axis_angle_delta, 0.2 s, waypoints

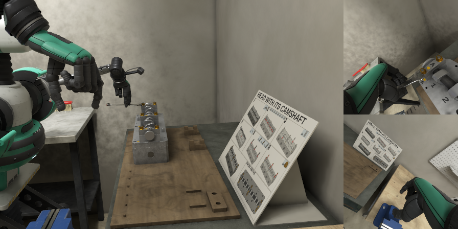R 348 -347 1215, 0 0 -100, 100 1 0, 30, tips 15 16 125, 15 78 126, 6 44 74, -10 40 66, -22 39 59. L 355 564 1006, -1 4 -100, -7 -100 -4, 9, tips 14 -34 125, 23 -58 124, 6 -58 125, -10 -43 56, -22 -42 51. Base. Camera 492 -945 1341, 5 97 -26, 100 -6 -5

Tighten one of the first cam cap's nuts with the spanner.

right position: 0.0 0.0 0.0; rotation: -0.17 -0.65 -0.74 0.3; gripper: 3.0; thumb: 0.0 0.0 0.0; middle: 0.0 0.0 0.0; ring: 0.0 0.0 0.0; little: 0.0 0.0 0.0
left position: 0.0 0.0 0.0; rotation: 0.06 -0.16 0.99 0.8; gripper: 0.0; thumb: 0.3 -2.1 -0.8; index: -0.1 0.8 -0.3; middle: 0.0 1.1 -0.6; ring: 0.0 0.1 0.0; little: 0.0 0.0 0.0
base: 0.0 0.0 0.0
